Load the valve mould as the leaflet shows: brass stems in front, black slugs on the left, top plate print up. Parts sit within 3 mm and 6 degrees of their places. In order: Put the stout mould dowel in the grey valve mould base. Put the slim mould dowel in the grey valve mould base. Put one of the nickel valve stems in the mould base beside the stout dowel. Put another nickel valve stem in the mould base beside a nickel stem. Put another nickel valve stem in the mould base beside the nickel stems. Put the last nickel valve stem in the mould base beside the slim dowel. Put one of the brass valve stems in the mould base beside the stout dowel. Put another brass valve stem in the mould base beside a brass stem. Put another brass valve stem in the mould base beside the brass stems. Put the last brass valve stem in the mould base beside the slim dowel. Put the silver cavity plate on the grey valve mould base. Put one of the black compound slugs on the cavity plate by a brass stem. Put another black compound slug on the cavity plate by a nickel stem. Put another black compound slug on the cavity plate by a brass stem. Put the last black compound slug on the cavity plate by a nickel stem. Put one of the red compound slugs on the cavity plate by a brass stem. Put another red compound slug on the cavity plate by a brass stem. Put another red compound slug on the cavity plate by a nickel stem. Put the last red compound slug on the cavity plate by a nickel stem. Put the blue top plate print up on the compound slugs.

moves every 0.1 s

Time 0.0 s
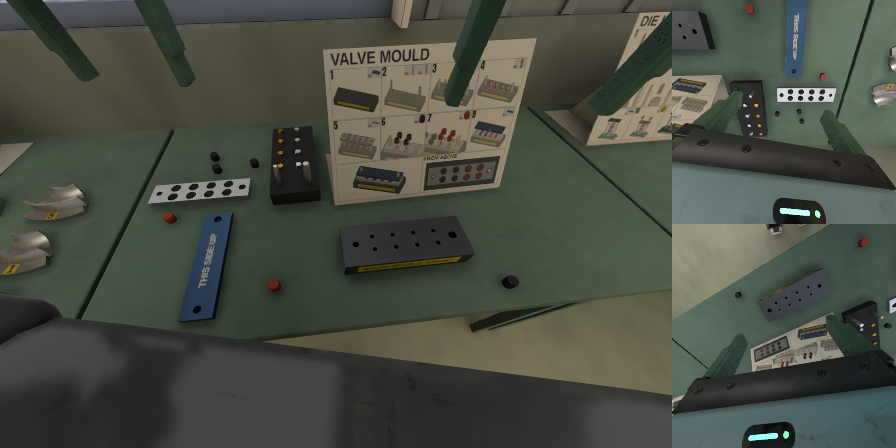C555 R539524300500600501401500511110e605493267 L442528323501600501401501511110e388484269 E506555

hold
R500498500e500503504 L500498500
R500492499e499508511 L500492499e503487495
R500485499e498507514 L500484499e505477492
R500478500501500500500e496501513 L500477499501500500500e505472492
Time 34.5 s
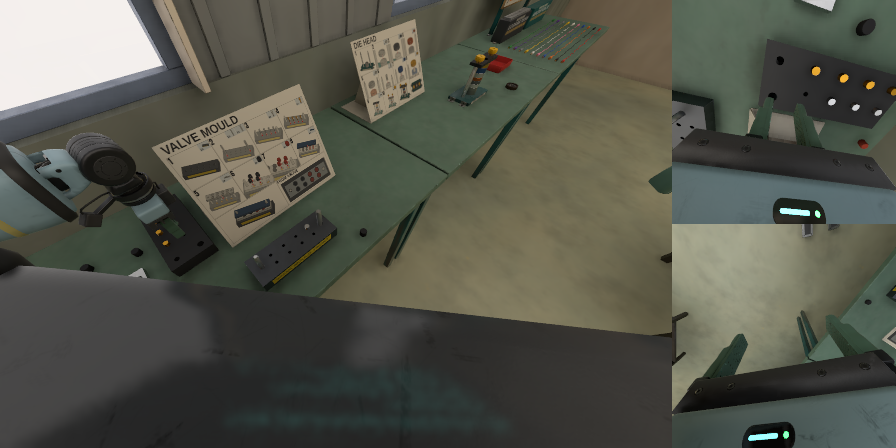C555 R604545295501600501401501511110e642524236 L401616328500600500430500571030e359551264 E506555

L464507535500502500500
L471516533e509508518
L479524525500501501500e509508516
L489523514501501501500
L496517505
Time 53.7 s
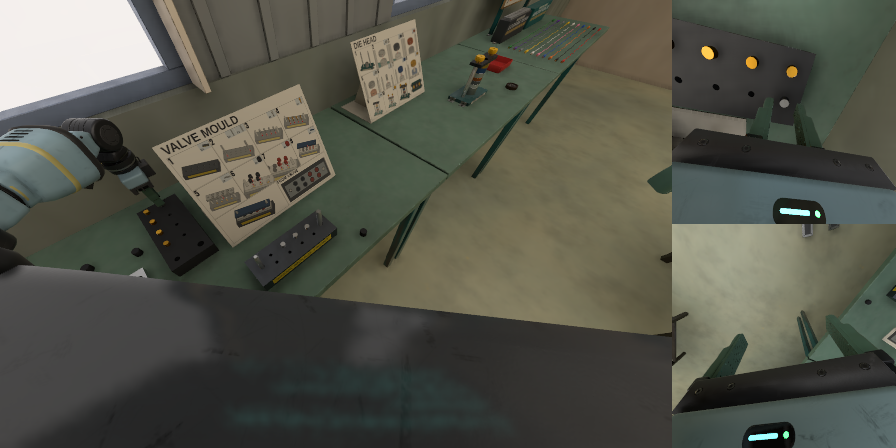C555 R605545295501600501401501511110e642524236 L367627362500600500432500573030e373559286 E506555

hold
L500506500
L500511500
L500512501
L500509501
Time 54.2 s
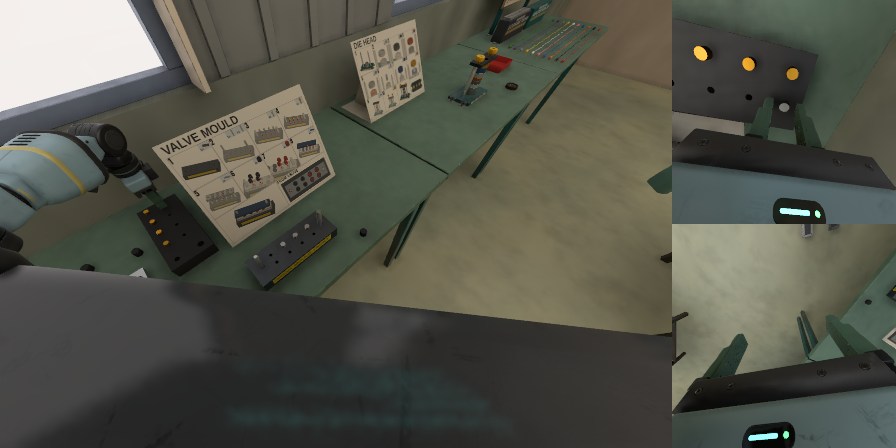C555 R605545295501600501401501511110e642524236 L367630362500600500431500573030e374561287 E506555

L500505500
hold
hold
L500500500500500500470
hold
hold
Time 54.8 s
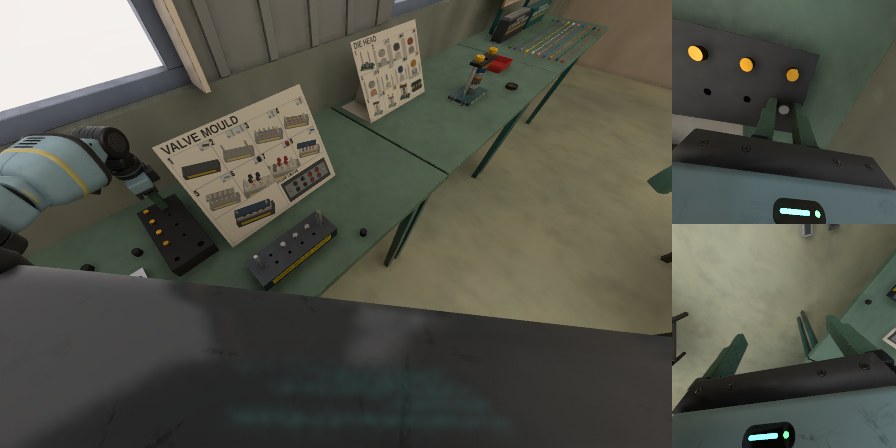C555 R605545295501600501401501511110e642524236 L367632363500600500432500573014e374562287 E506555

hold
hold
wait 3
L500492500
L500483500
L500474500
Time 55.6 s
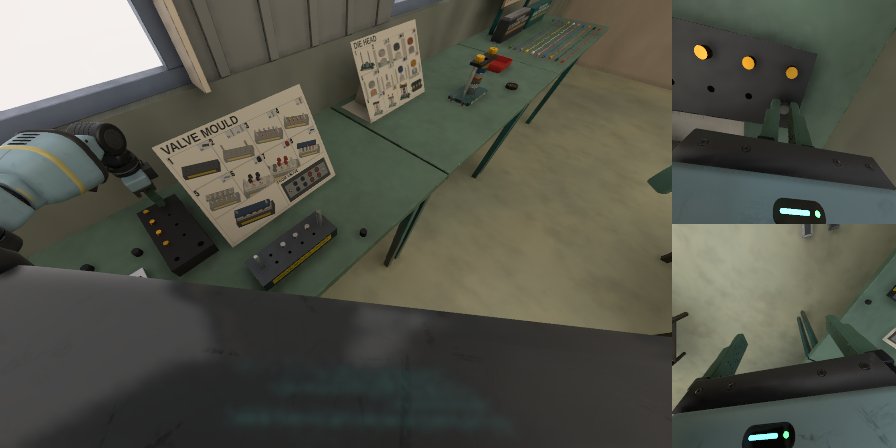C555 R605545295501600501401501511110e642524236 L367628363500600500432500573012e373560286 E506555

L502470498
L510468488
L518470476
L526478466
L530489461
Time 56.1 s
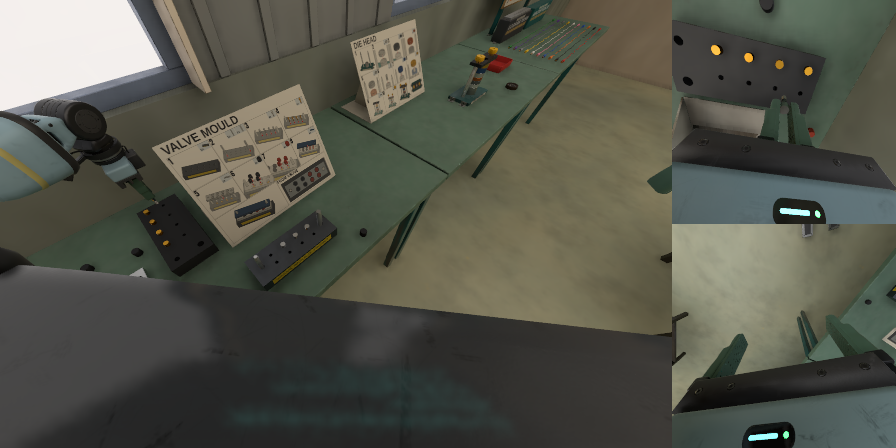C555 R605545295501600501401501511110e642524236 L372614356499600501432499573012e365554276 E506555

L533496459
L534499459
L537500461
L540501464
L542501468499500500500
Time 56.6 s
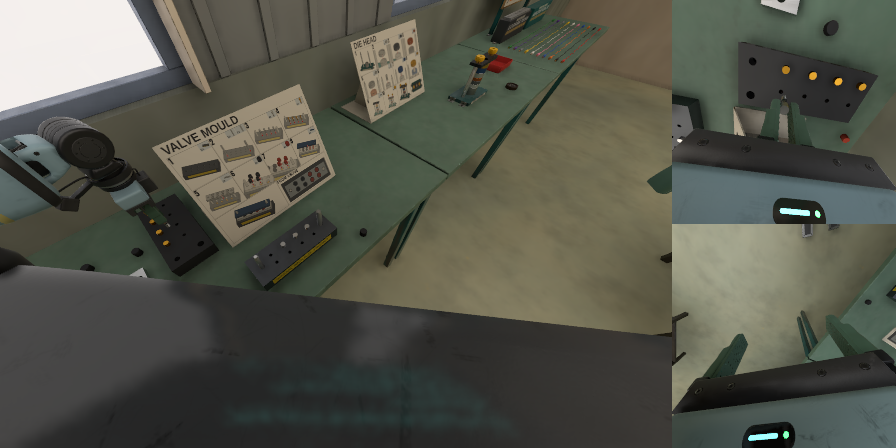C555 R605545295501600501401501511110e642524236 L393612333499600501432499573012e358549263 E506555

L545501472e500498501
L547501477
L550501481
L551501486
L552501491
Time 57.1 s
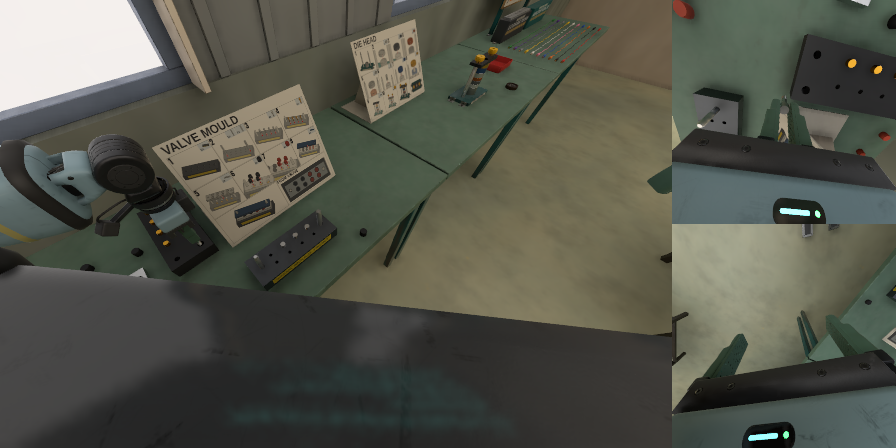C555 R605545295501600501401501511110e642524236 L419612321499600500431499573012e361552269 E506555

L553501495
L553501498
L553503500e531516538
L550507501
L544514502
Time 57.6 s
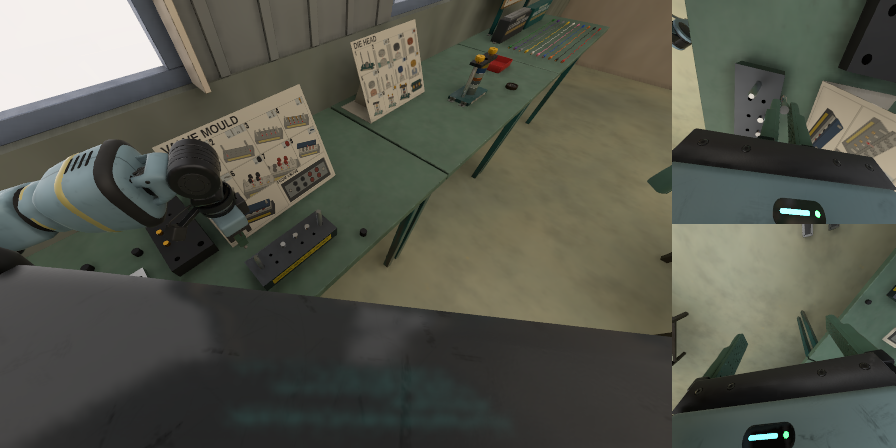C555 R605545295501600501401501511110e642524236 L447614319499600500432499573012e376562289 E506555

L536521501
L521520500
L507515500
L500508500
hold
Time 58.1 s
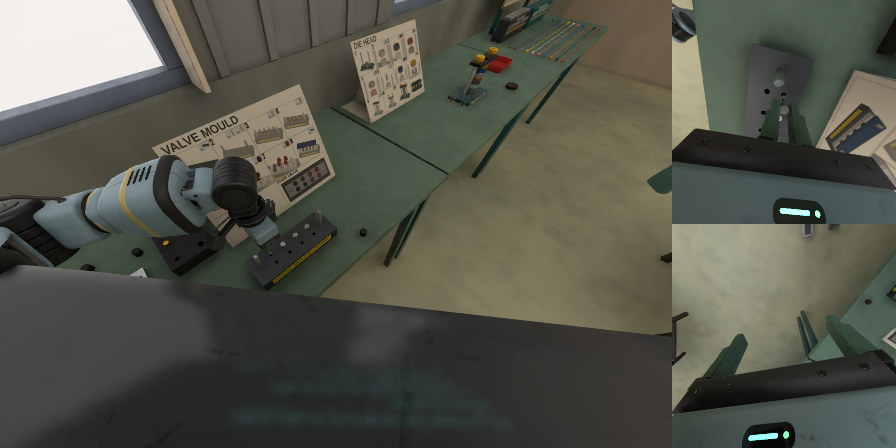C555 R605545295501600501401501511110e642524236 L457622320499600500431500573012e384569294 E506555

hold
hold
L500502500
L500505500
L500508500
L500508500
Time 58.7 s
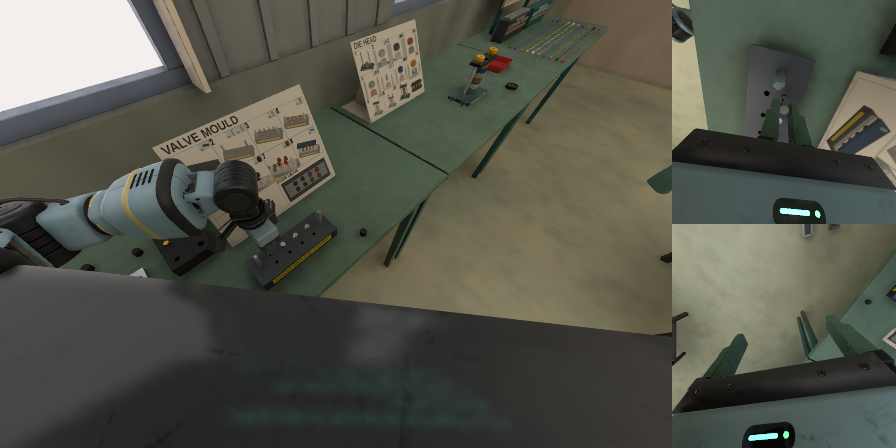C555 R605545295501600501401501511110e642524236 L457624320499600500432500573012e384570293 E506555

L500506500
hold
hold
hold
L500507500
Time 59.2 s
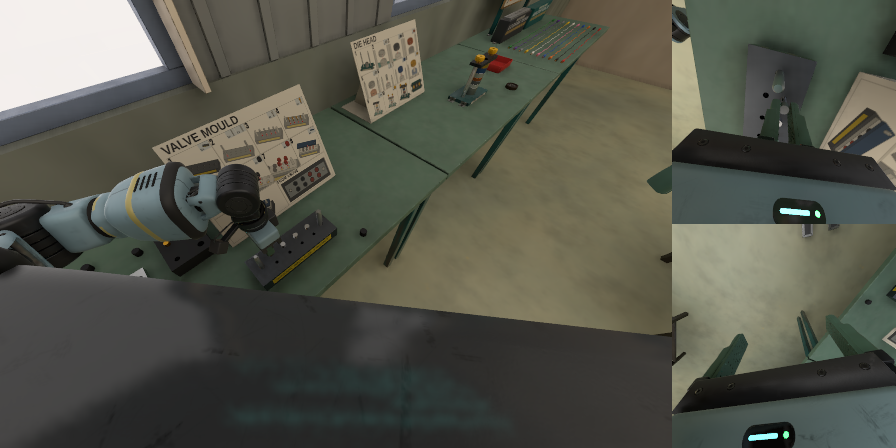C555 R605545295501600501401501511110e642524236 L457626320499600500432500573012e384570293 E506555

L500513500500500499500
L500514500
L500510500
L500507499
L500504500500500500510
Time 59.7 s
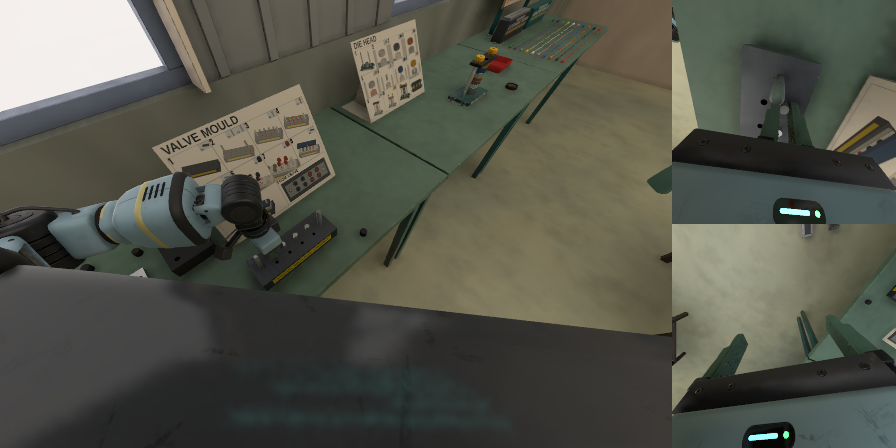C555 R605545295501600501401501511110e642524236 L457632320500600500432500573012e384573292 E506555

L500502500500500500509
hold
hold
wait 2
L500490500
L497479501500499500500
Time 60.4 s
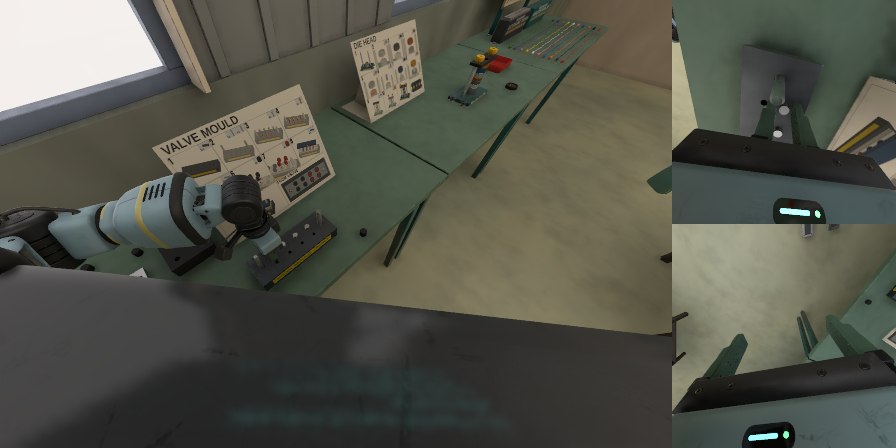C555 R605545295501600501401501511110e642524236 L457631319500600500432500573021e384572292 E506555

L484471503500496500500
L468470503500493500500
L456476505500489500500e469475479
L450485505500486500503
L448491506500485500500
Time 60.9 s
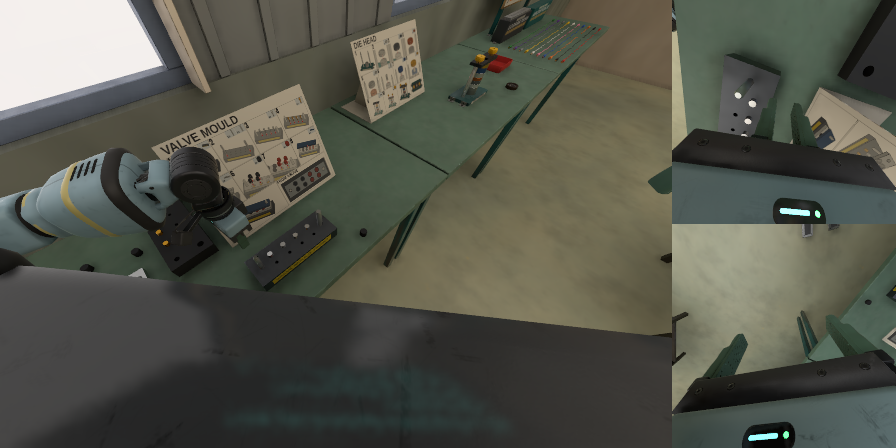C555 R605545295501600501401501511110e642524236 L439617321500600500421500561022e371561283 E506555

L447493506500485501505
L447494506500485501500
L447495506500484500500
L447496506500484500500
L447499506500485500500
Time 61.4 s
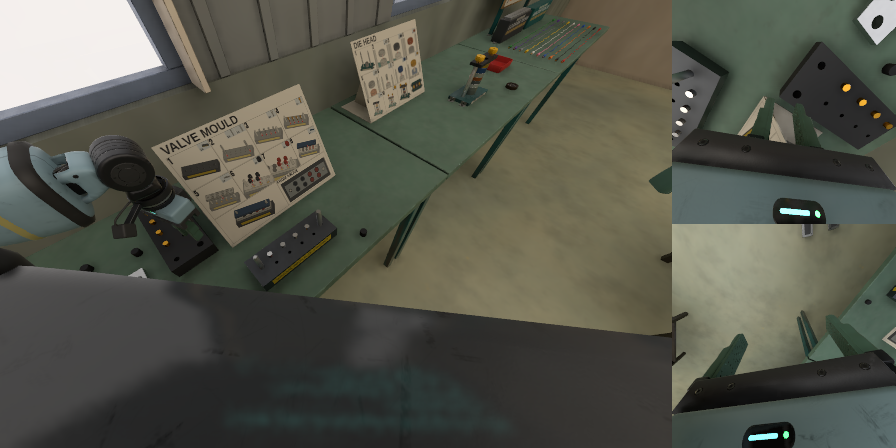C555 R604545295501600501401501511110e642524236 L410614325500600500406500535027e360552266 E506555

L448503506500485500500
L450509505500485501503
L458520504500488501500
L469528504500492501500
L483526502500496500500
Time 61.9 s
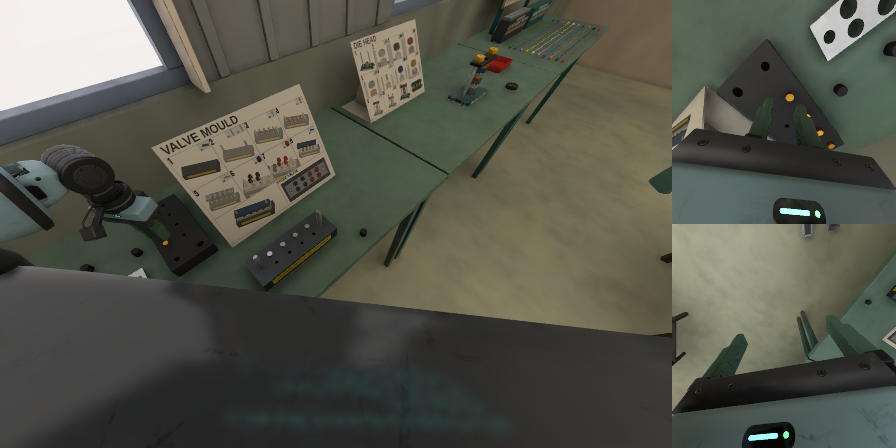C555 R604545295501600501401501511110e642524236 L388621327500600500401500514030e357549259 E506555

L495518501
L500509500
hold
hold
L501505500
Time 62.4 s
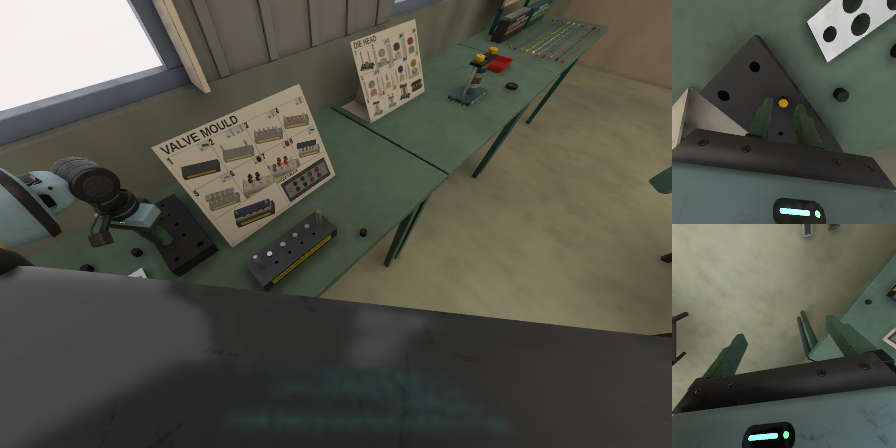C555 R604545295501600501401501511110e642524236 L385627328500600500401500512030e357550259 E506555

L501511500
L501512500
L500509500
L500505500
hold
